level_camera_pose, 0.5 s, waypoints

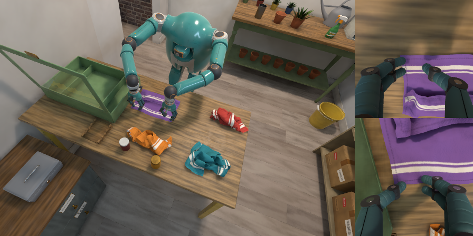R -186 987 779, 1 100 0, 93 -1 -36, 28, tips 0 -23 145, 12 22 146, -12 22 146. L 31 983 705, 0 100 0, -94 0 35, 30, tips 0 24 145, 12 -23 147, -12 -23 147. Base. Camera 1021, 8 81 58, 100 -9 0
R454747445501600500593499464028t500500500i500500500m500500500 L508746426500600500406500535030t500500500i500500500m500500500 B500500500

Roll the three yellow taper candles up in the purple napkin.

R453751445501600500593499464028 L508750426500600500406500535030i500501500
